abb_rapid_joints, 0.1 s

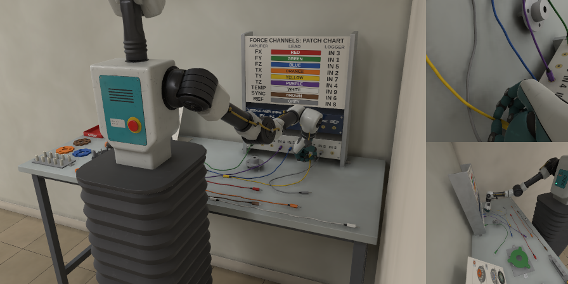R joints 47 16 44 27 -73 -113, 621 -392 37, 40 -42 -81, 7 90 -43, 0, tips 17 37 106, 20 53 109, 6 45 65, -10 43 57, -21 41 52. Torso joints 439. Base. Camera -923 -680 736, 84 41 -36, 42 -91 -5
MoveAbsJ [46.8,16.2,44.1,27.3,-73.2,-112.8], vmax, fine, tool0;
g_MoveTo 0.0;
Set_thumb [17.1,37.4,106.4];
Set_index [19.7,53.2,108.8];
Set_middle [6.4,44.8,64.9];
Set_ring [-9.9,42.7,57.2];
Set_little [-21.4,41.4,52.2];
Set_torso [439.2];
Set_base [0.0,0.0,0.0];

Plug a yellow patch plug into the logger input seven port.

MoveAbsJ [47.0,15.7,43.9,26.3,-70.5,-109.7], vmax, fine, tool0;
Set_thumb [18.3,40.7,105.1];
Set_index [20.2,49.1,106.4];
Set_middle [6.4,44.2,64.2];
Set_ring [-10.0,42.7,57.1];
Set_little [-21.0,41.4,51.8];
Set_base [-0.1,0.0,0.0];
